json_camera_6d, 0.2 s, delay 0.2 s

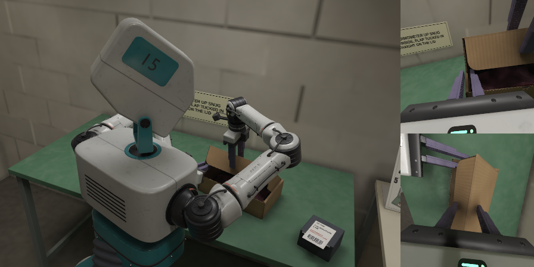R 148 108 1339, 6 79 61, 56 -53 64, 58. L 25 139 1425, 51 -10 85, 84 29 -47, 18. Camera 901, 5 -88 -47
{"right": {"position": [0.148, 0.108, 1.339], "rotation": [-0.827, -0.301, 0.475, 0.559, -0.530, 0.637], "gripper": 0.058}, "left": {"position": [0.025, 0.139, 1.425], "rotation": [0.200, -0.951, -0.237, 0.836, 0.291, -0.466], "gripper": 0.018}}

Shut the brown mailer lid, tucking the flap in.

{"right": {"position": [0.149, 0.109, 1.339], "rotation": [-0.827, -0.300, 0.476, 0.560, -0.528, 0.639], "gripper": 0.057}, "left": {"position": [-0.003, 0.138, 1.413], "rotation": [0.221, -0.956, -0.196, 0.851, 0.287, -0.441], "gripper": 0.010}}
